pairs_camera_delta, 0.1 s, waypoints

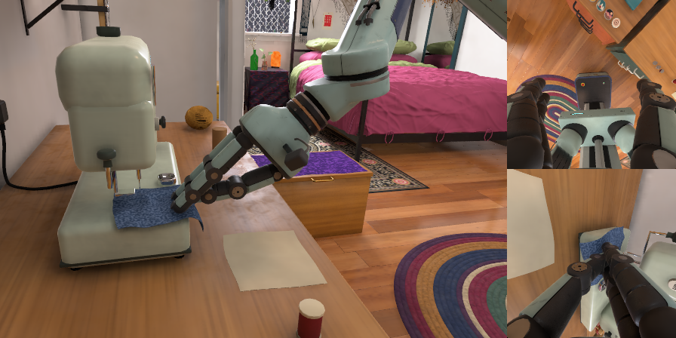R -70 49 544, -75 65 11, -63 -65 -42, 0, tips 0 25 174, 15 28 192, -15 27 192. L 440 -9 -75, -4 93 36, -87 -21 46, 152, tips 0 92 177, 15 -91 178, -15 -91 178. Camera 320, 4 -93 -36

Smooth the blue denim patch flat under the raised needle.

R: position x=-7 y=+3 z=-1 rotation rx=-0.3 ry=-0.5 rz=-0.8 thumb thumb_x=+0 thumb_y=+23 thumb_z=-19 index index_x=+0 index_y=-16 index_z=-2 middle middle_x=+0 middle_y=-15 middle_z=-2 | L: position x=-1 y=+1 z=+0 rotation rx=+0.1 ry=+0.0 rz=+0.0
